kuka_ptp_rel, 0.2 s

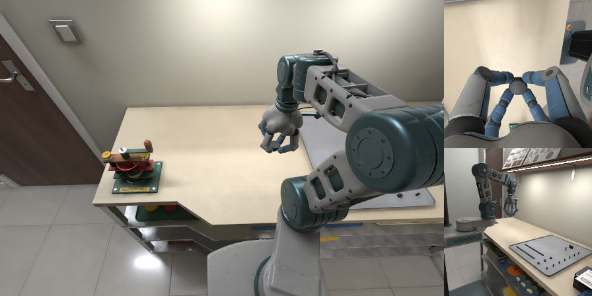R joints 20 -28 -20 131 1 69 -124, 438 -32 207, 0 -1 -100, -64 76 -1, 30, tips 0 -24 157, 24 0 157, 0 25 157, -24 0 157. Torso joints 587. Base. Head -3 52. Camera 15 159 733, 62 -3 -78, -5 -100 0

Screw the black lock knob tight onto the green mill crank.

PTP_REL {A1 -5.77, A2 -3.74, A3 0.71, A4 -2.78, A5 -0.03, A6 1.87, A7 -0.85}
GRIP(14.8)
